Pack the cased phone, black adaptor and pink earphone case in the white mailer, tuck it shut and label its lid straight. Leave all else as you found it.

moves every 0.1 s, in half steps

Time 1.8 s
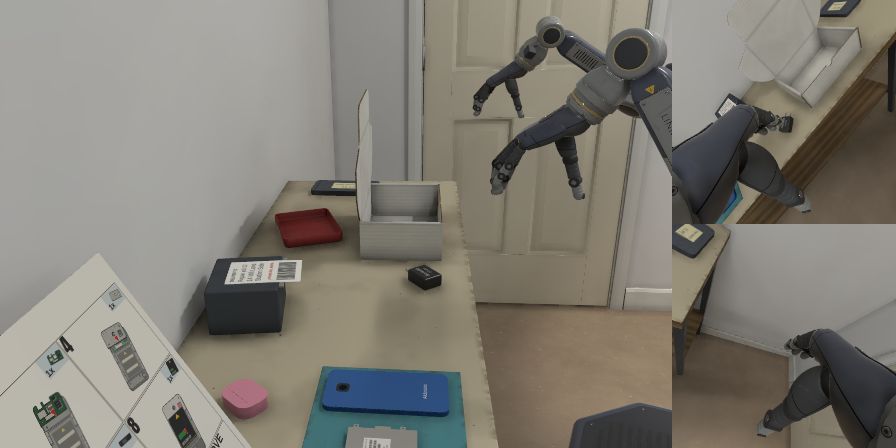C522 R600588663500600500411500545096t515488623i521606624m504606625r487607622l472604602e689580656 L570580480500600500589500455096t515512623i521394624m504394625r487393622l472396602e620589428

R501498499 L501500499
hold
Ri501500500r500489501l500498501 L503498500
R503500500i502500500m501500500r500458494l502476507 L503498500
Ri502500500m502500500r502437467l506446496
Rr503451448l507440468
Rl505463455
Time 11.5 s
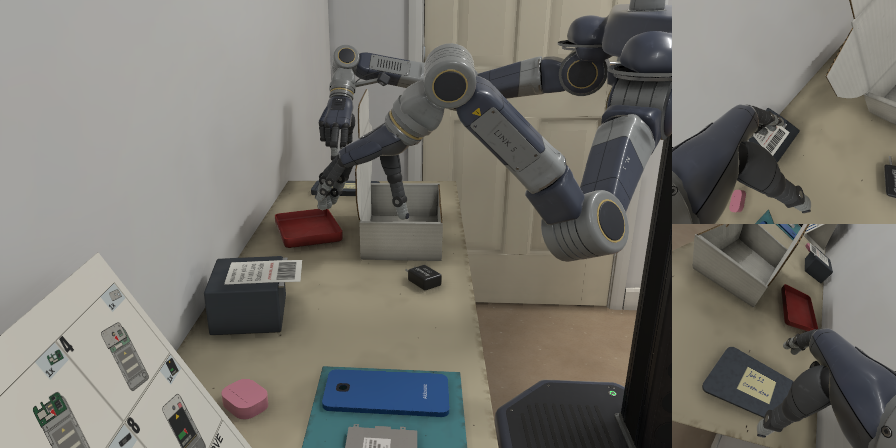C522 R495603618500600499479499402096t515488623i523606624m506606625r490540566l478539560e571569649 L500580471494600504590507456096t515512623i521394624m504394625r487393622l472396602e581587456

R504536496500490500500 L472484514501510504500
hold
hold
hold
R501500501
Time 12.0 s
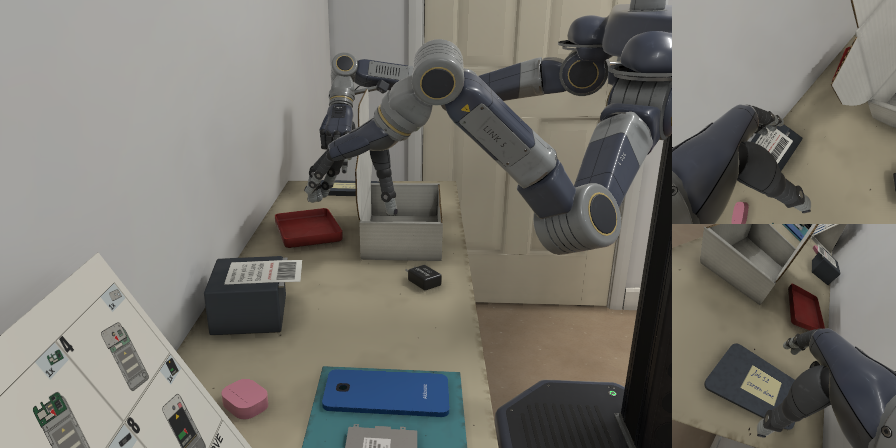C522 R495606618500600499482499402096t515488623i523606624m506606625r490540566l478539560e571570648 L498579472492600504588509454096t515512623i521394624m504394625r487393622l472396602e578584457

hold
hold
L504498501
hold
hold
hold
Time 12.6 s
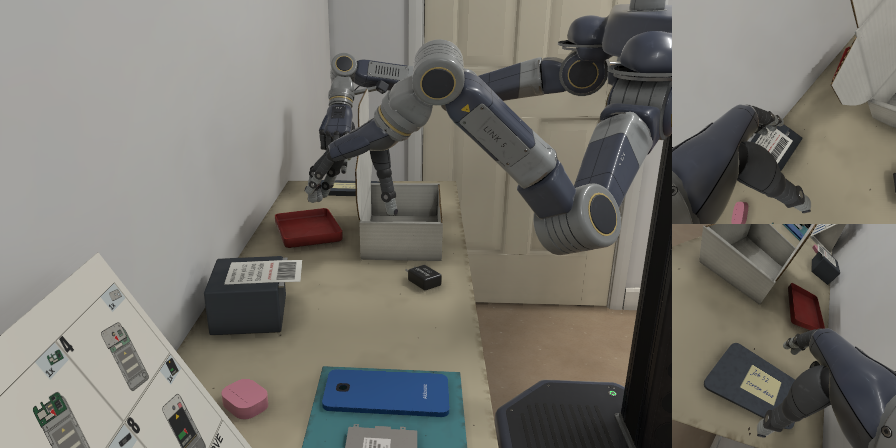C522 R495606618500600499481499402096t515488623i523606624m506606625r490540566l478539560e571570648 L498579472492600504588509454096t515512623i521394624m504394625r487393622l472396602e578584457

R501524499
R501550496
R503560497
R503556500
R501546501e501510496 L503498503
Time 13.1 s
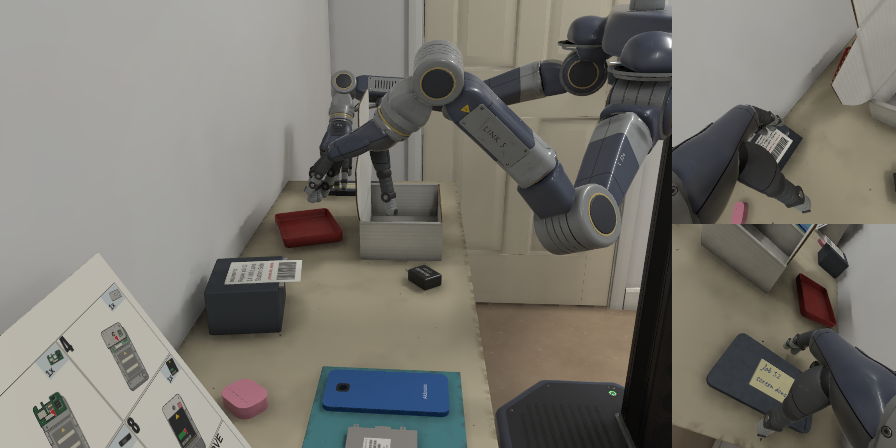C522 R495618617500600499481499402096t515488623i523606624m506606625r490540566l478539560e572576646 L498579472492600504588509454096t515512623i521394624m504394625r487393622l472396602e578584457

R503534500
R503516503
hold
hold
hold
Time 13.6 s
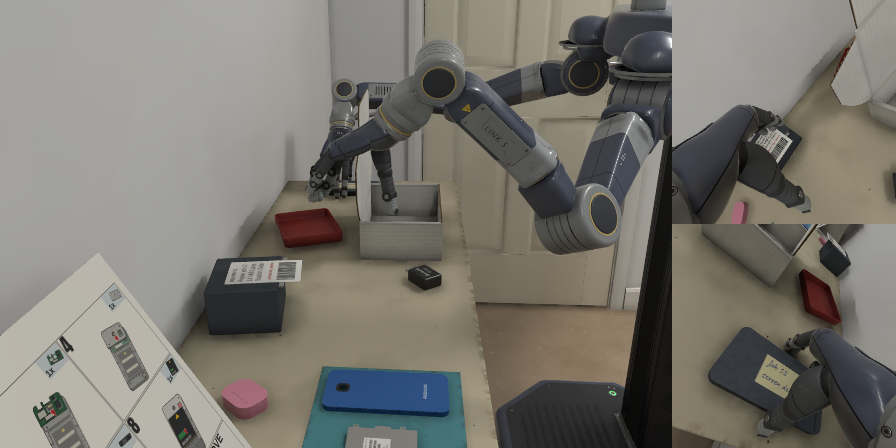C522 R495621617499600498481498402096t515488623i523606624m506607625r490540566l478539560e572576647 L498579472492600504588509454096t515512623i521394624m504394625r487393622l472396602e578584457

R504502501m500500501
R504496501
R504494501
R503496500
hold
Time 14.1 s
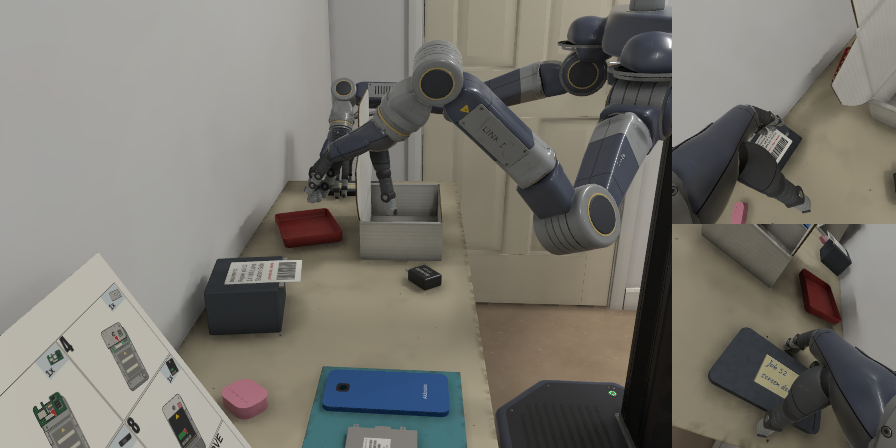C522 R495621617500600499481499402096t515488623i523606624m506607625r490540566l478539560e572576647 L498579472492600504588509454096t515512623i521394624m504394625r487393622l472396602e578584457

hold
hold
hold
R504498501
R507496501
hold
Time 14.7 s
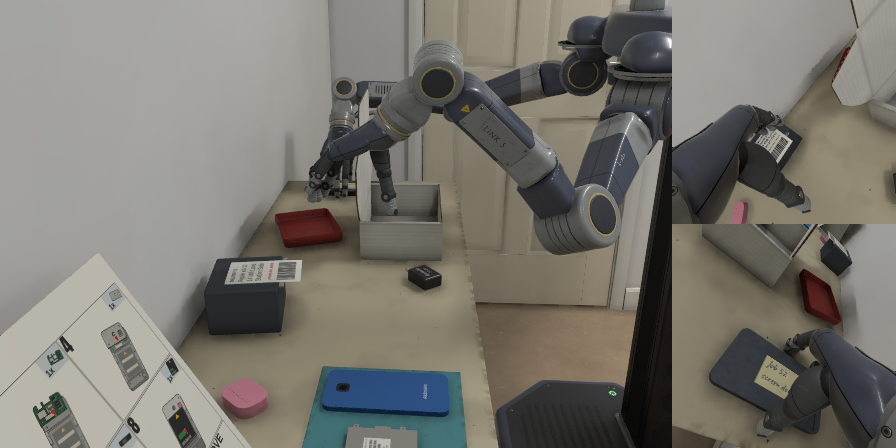C522 R495620617500600499481499402096t515488623i523606624m506607626r490540566l478539560e572576647 L498579472492600504588509454096t515512623i521394624m504394625r487393622l472396602e578584457

hold
hold
Rt500508501i500489501m500491500
Rt500512501i500485501m500488500
Rt500513501i500487500m500489500
Rt500512500i501500500m500489500
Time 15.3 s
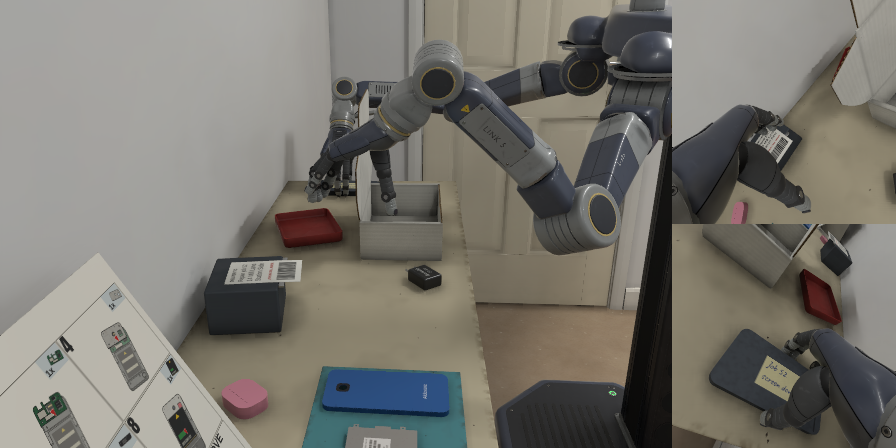C522 R495620617500600499481499402082t515497624i523593625m506595626r490540566l478539560e572576647 L498579472492600504588509454096t515512623i521394624m504394625r487393622l472396602e578584457

Rt500507501i500497501m500499500l501500499
Rt501520501i499489501m500494499r500500497l501500497
Rt501533500i499481501m500486499
Rt502535498i499480500m500484499r500500497l501500497
Rt502537497i499478500m500482499r500500497l501500497
Rm500482498r500500497
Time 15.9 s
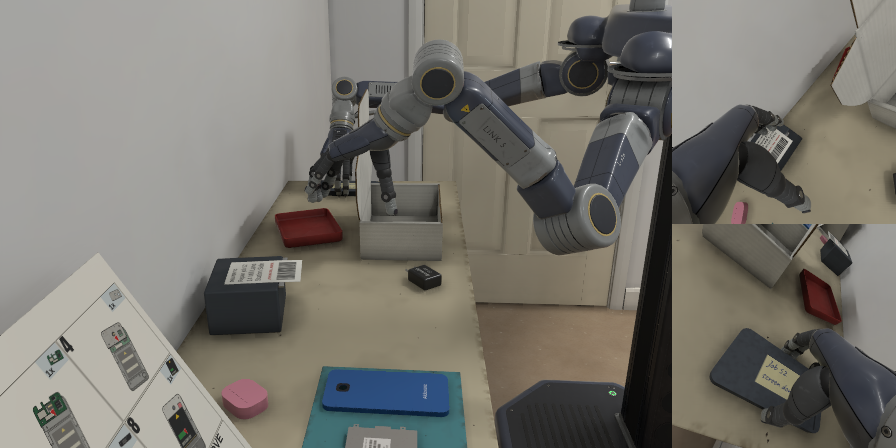C522 R495620617500600499481499402078t515501625i524593626m506594625r490540563l479539556e572576647 L498579472492600504588509454096t515512623i521394624m504394625r487393622l472396602e578584457

R503484503r500500497l500500498
R503458503r500500497l500500498
R510440499500502503500
R524440496501508501500m499483498r500501497l500501498
R538444496503516503500
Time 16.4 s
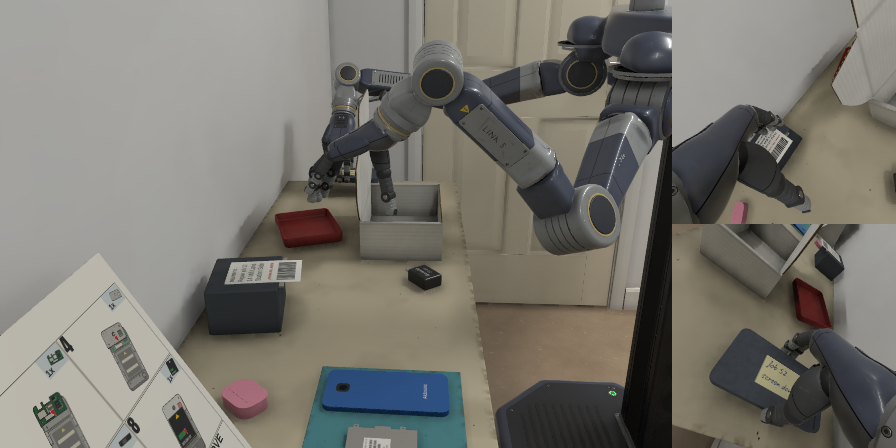C522 R497610617500600500479500402078t515501625i524593626m507594625r491540558l479540553e574575651 L498579472492600504588509454096t515512623i521394624m504394625r487393622l472396602e578584457

R555446493506522506500
R567446490507528504500r499501499l500501499e546520553
R575444488507532504500e546512550
R578444482506534506500
R576444472504534504500i498478499r500502499l500501500
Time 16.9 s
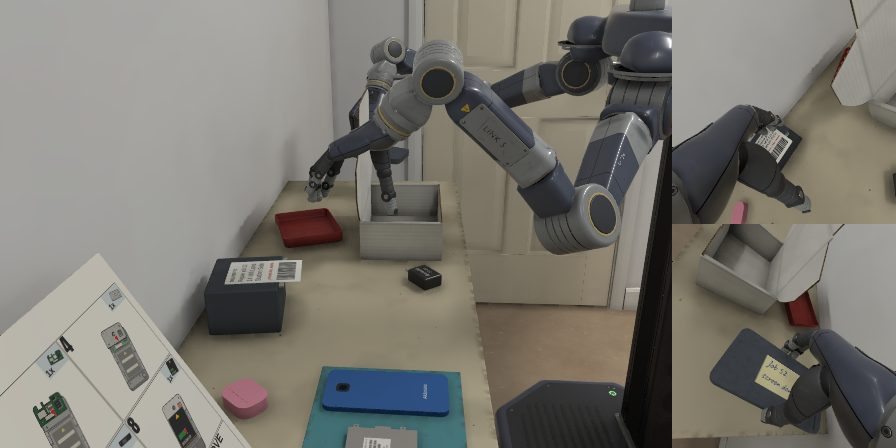C522 R514595614495600507453504412078t515501625i524593626m506594625r490542556l478541551e587580664 L498579472492600504588509454096t515512623i521394624m504394625r487393622l472396602e578584457

R569444462501534504500
R564446451497536503500
R558448437493536501500
R550450425490534501500e476474490
R543454418486532503500e466470477
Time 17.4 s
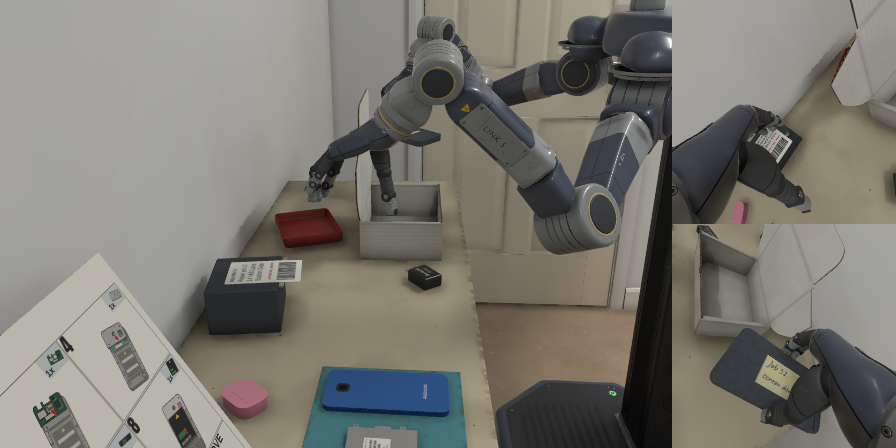C522 R531581599494600506427499432078t515500625i523593625m506593625r490543556l478542551e586577666 L498579472492600504588509454096t515512623i521394624m504394625r487393622l472396602e578584457

R536458414483530503500e461474469
R529462410482528501500e454472459
R523468407482530501500
R516476405483532500500
R509486407487532499500
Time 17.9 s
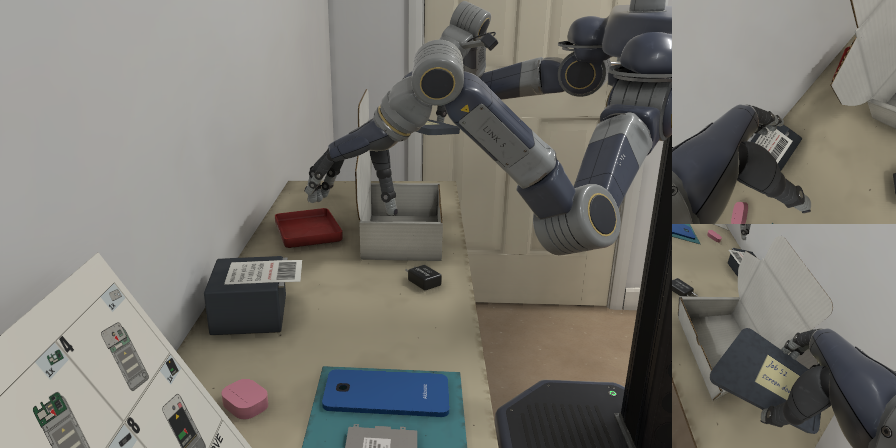C522 R537573576492599493412490454078t515500625i523593625m506593625r490543556l478542551e573569653 L498579472492600504588509454096t515512623i521394624m504394625r487393622l472396602e578585457

R499496411490534499500
R488510419494536497500e461470418
R481522429499536496500e469474421
R473534439504534493500
R466544446507534493500
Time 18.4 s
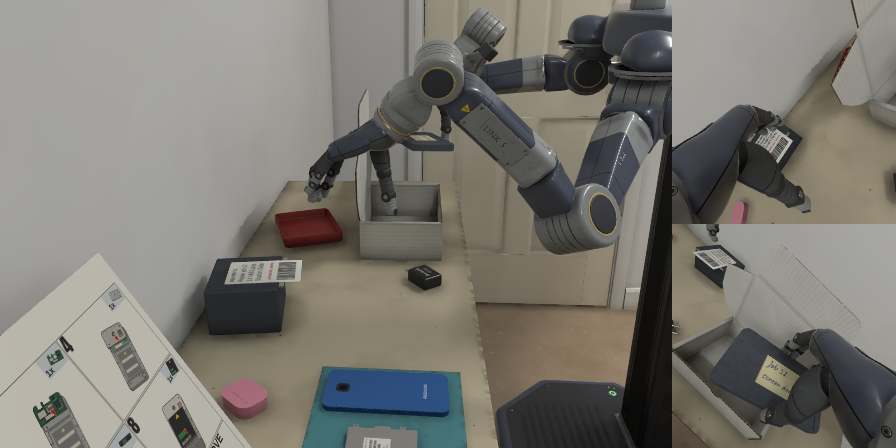C522 R533577552493599492401492488078t515500625i523593625m506593625r490543556l478542551e563562630 L498579472492600504588509454096t515512623i521394624m504394625r487393622l472396602e578584457

R462552450509534492500
R463558455509530492500
R472558466506522494500
R482550479503516497500e500510463
R493528493
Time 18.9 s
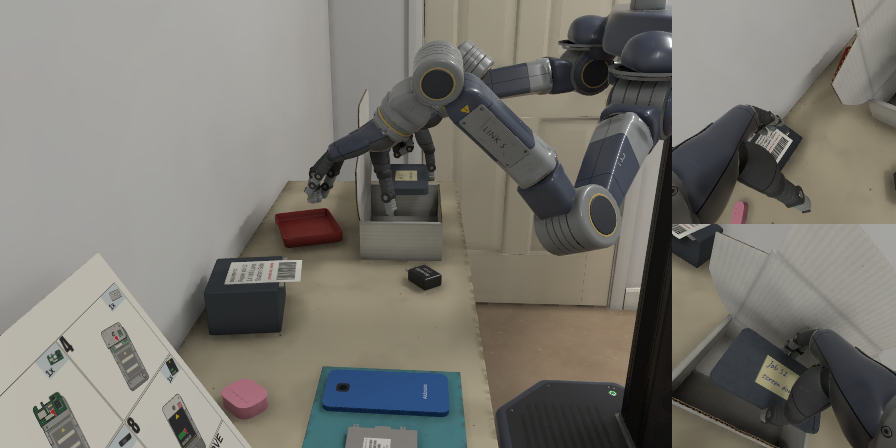C522 R524592540499600500401499513078t515500625i523593625m506593625r490543556l478542551e562563612 L498579472492600504588509454096t515512623i521394624m504394625r487393622l472396602e578584457

hold
R503496503
hold
R503506500
R504530501
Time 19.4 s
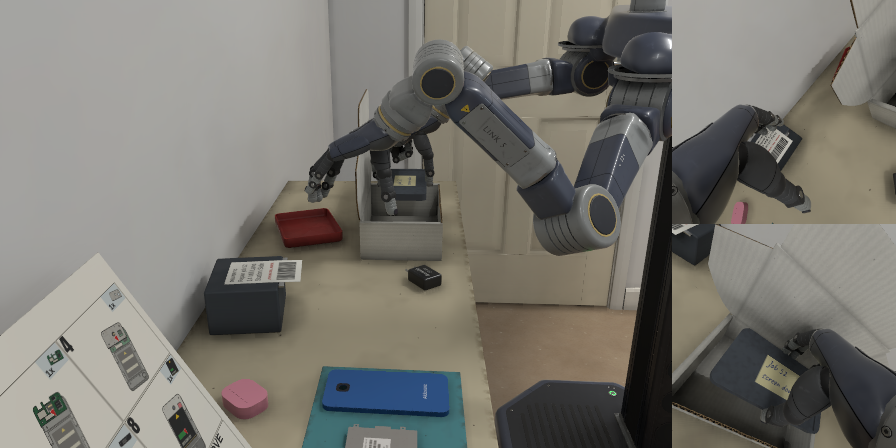C522 R524594540499600500401499514078t515500625i523593625m506593625r490543556l478542551e562564612 L498579472492600504588509454096t515512623i521394624m504394625r487393622l472396602e578585457

R504552501
R504564501
R504564501
R504564501e507530507
R503558500e507526504
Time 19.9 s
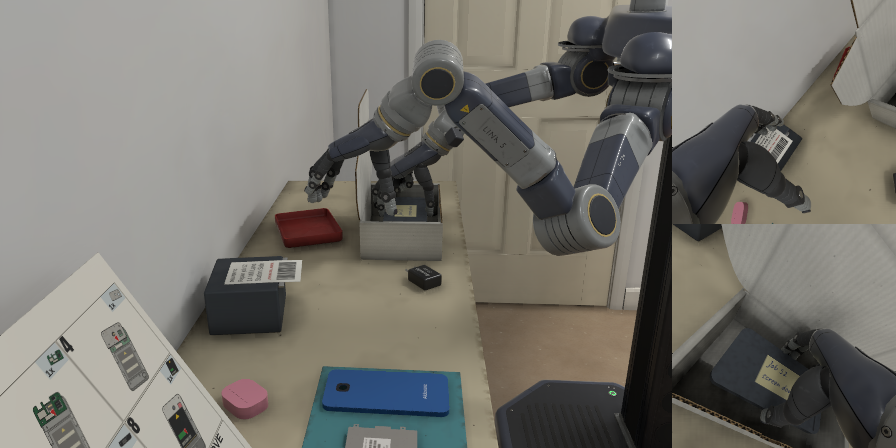C522 R524611540499600500401499513078t515500625i523593625m506593625r490543556l478542551e563573614 L498579472492600504588509454096t515512623i521394624m504394625r487393622l472396602e578584457

R501548501e506522503
R503534503
R503514503
hold
hold
Rt501524500i499486501m500489500
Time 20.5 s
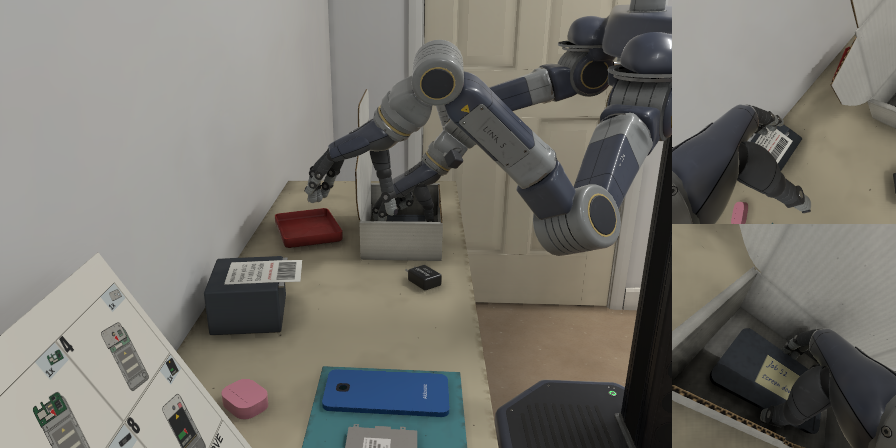C522 R524619540499600500401499514078t515500625i523593625m506593625r490543556l478542551e564577614 L498579472492600504588509454096t515512623i521394624m504394625r487393622l472396602e578585457

Rt500506500i500497500m500497500
R501496501t500499500i500501500m500501500
R501490501t500498500i500502500m500502500
R501466501t500497501i500503500m500503500
R503440503t500496500i500506500m500506500r500499501l500500501
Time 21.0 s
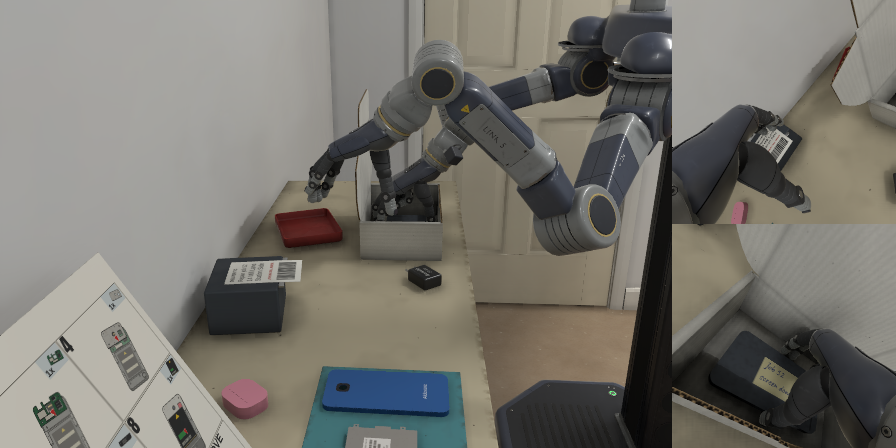C522 R524616540499600500401499514084t515497625i523596625m506596626r490543556l478542551e564576614 L498579472492600504588509454096t515512623i521394624m504394625r487393622l472396602e578585457

R503422503t500496500i500507500m500507500r500498504l501498503e490458493
R504416501t500497499i500504500r500499503l501497504
R511424500500496500500r500499506l500499504
R524440499500492500500t500499500l500500503
R547460496500484500500t500499500l500500503
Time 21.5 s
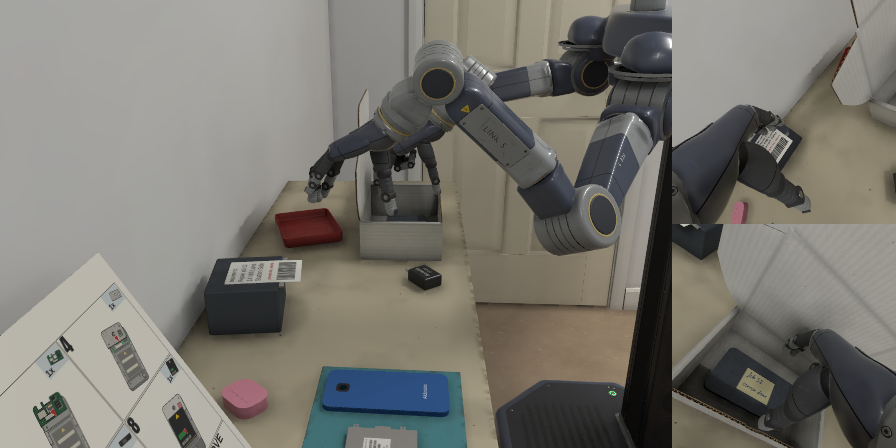C522 R527596540499600500401499511095t515492624i523602625m506603626r490541562l478540556e562566613 L498579472492600504588509454096t515512623i521394624m504394625r487393622l472396602e578584457

R568474492500476500500r500500502e499490510
R581480490500472500500r500500502l500500502
R582480492500470500500r500500502
R572484493501474499500l501500501
R558488496501480499500r500499501e499484501
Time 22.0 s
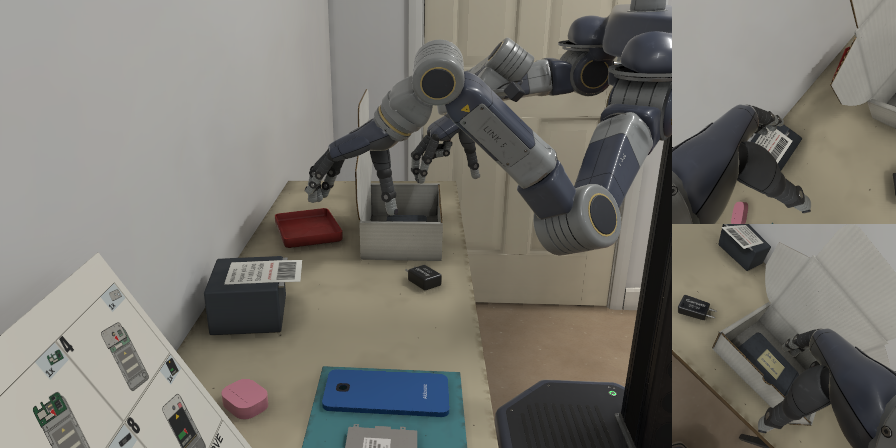C522 R546591537498600500401498486096t515492624i523602625m506603626r490541565l478540559e562566615 L498579472492600504588509454096t515512623i521394624m504394625r487393622l472396602e578584457

R534492497500488500500e499482501
Re499490504
R503500500
hold
hold
R503498503
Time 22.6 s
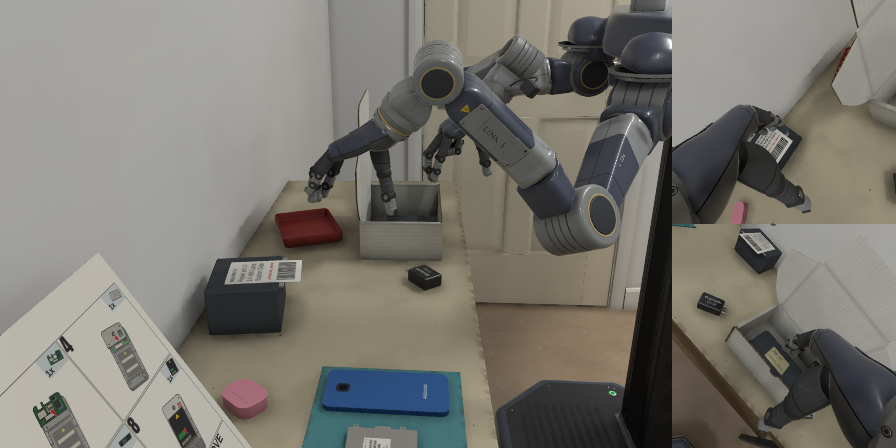C522 R550590537498600500402498481095t515492624i523602625m506603626r490540566l479540559e562563615 L498579472492600504588509454096t515512623i521394624m504394625r487393622l472396602e578585457

B500502500
B500509500
B500520500
B500530500
B501539500
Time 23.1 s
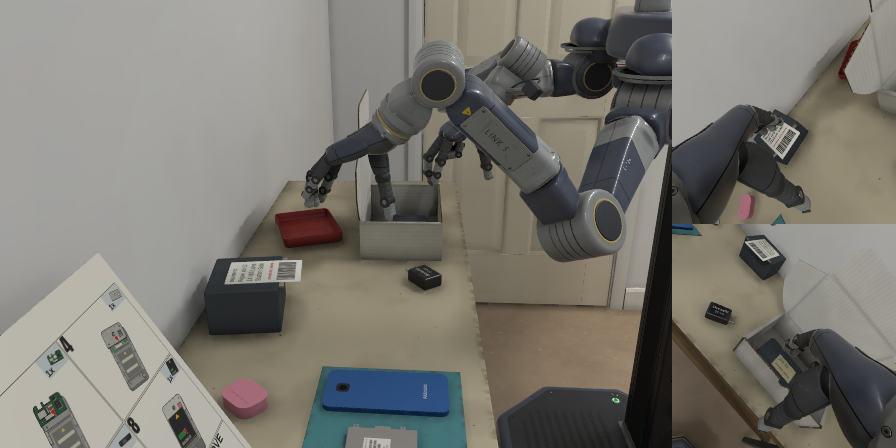C522 R549590528498600499402498481096t515492624i523602625m506603626r490540566l479540559e561563608 L497579463492600504588509454096t515512623i521394624m504394625r487393622l472396602e577585449

B501546500
B501551500
B500555500
B500557500
B501558500
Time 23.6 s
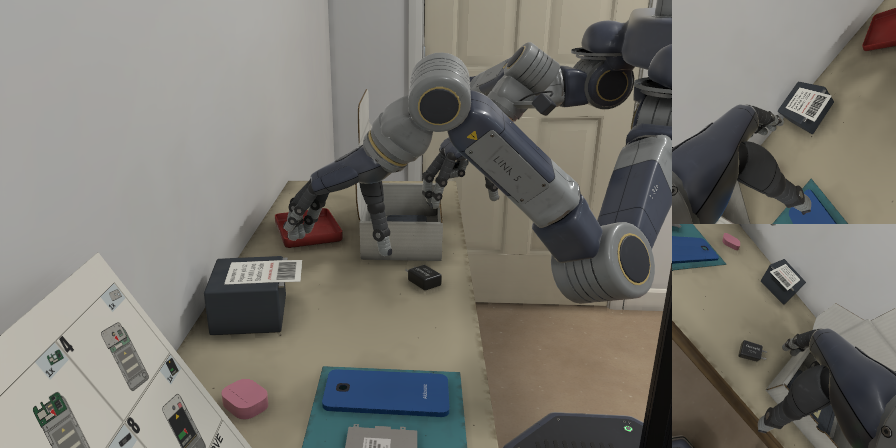C522 R545590498499600500402499481096t515492624i523602625m506603626r490540566l479540559e557563579 L493579433492600504588509454096t515512623i521394624m504394625r487393622l472396602e573585421

B501556501
B501552501
B500546500
B500539500
B500531500
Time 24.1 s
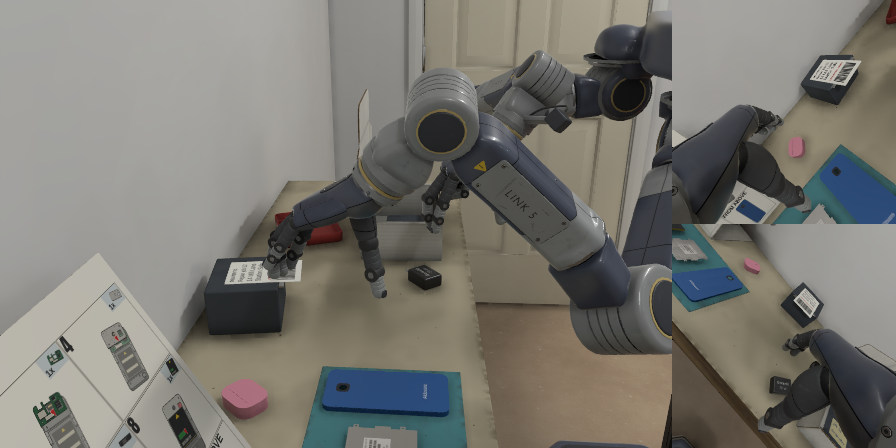C522 R541590472499600500402499481096t515492624i523602625m506603626r490540566l479540559e553563553 L489579407492600505588509454096t515512623i521394624m504394625r487393622l472396602e569585394

B501522500
B500512500
hold
hold
hold
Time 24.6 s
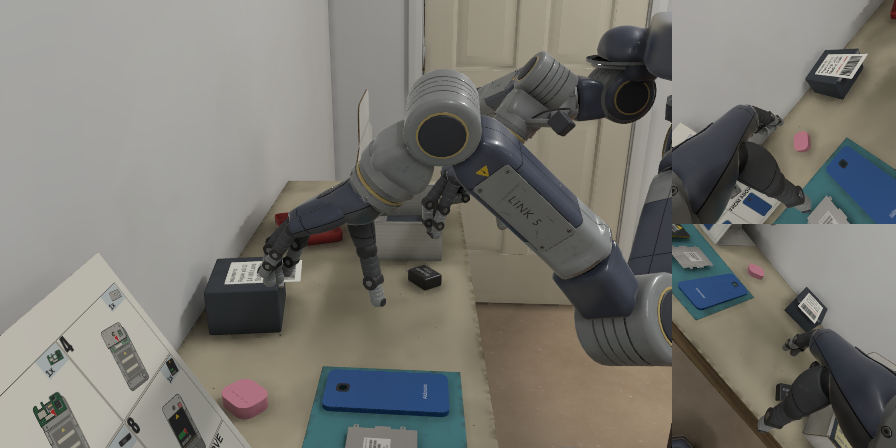C522 R541590468499600500402499481096t515492624i523602625m506603626r490540566l479540559e552563547 L489579404492600504588509454096t515512623i521394624m504394625r487393622l472396602e568584388

hold
hold
hold
hold
hold
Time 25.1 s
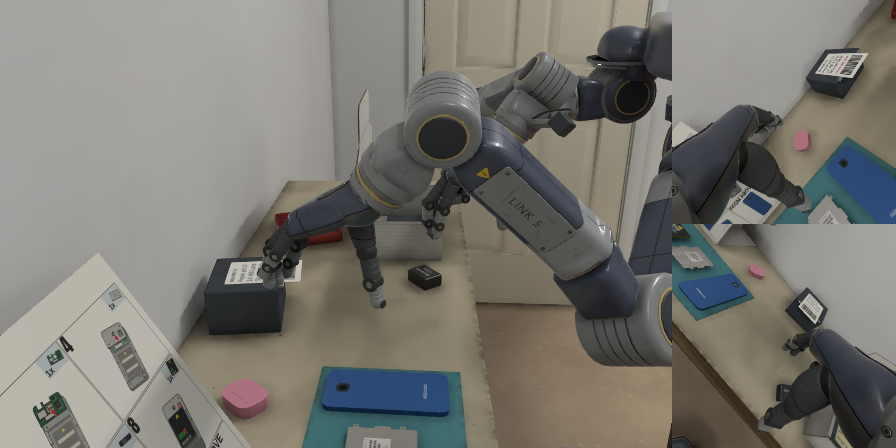C522 R541590468499600500402498481096t515492624i523602625m506603626r490540566l479540559e552563546 L489579403492600504588509454096t515512623i521394624m504394625r487393622l472396602e568585388

R491512520500490500500t500504500i500495500m500496500
R479526538500482500500t500512500i500487500m500489500
R469536551499476501500t500511500m500489500
R466540556499472501500t500503500i500499500m500499500
R467540558500472500500t500515500i500493500m500493499r500501498l500500499
